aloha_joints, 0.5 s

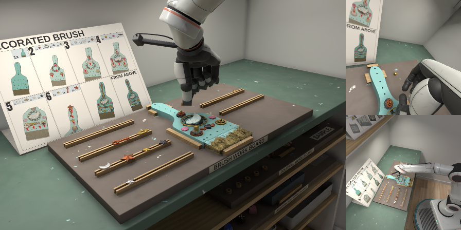R joints 35 16 102 -53 45 58, 535 -430 870, 0 -3 -100, 23 -97 3, 0, tips 24 51 154, 25 83 156, 9 61 105, -14 57 93, -30 56 84. Torso joints 369. Base. Camera 183 320 1205, 44 -80 -41, -89 -46 -4
[0.614, 0.284, 1.782, -0.934, 0.786, 1.010, 0.00, 0.024, 0.051, 0.154, 0.025, 0.083, 0.156, 0.009, 0.061, 0.105, -0.014, 0.057, 0.093, -0.030, 0.056, 0.084, 0.369, 0.000, 0.000, 0.000]

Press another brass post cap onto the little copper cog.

[0.668, 0.511, 1.503, -0.889, 0.783, 0.918, 0.01, 0.025, 0.050, 0.155, 0.026, 0.083, 0.157, 0.008, 0.062, 0.105, -0.014, 0.057, 0.093, -0.030, 0.056, 0.084, 0.369, 0.000, 0.000, 0.000]
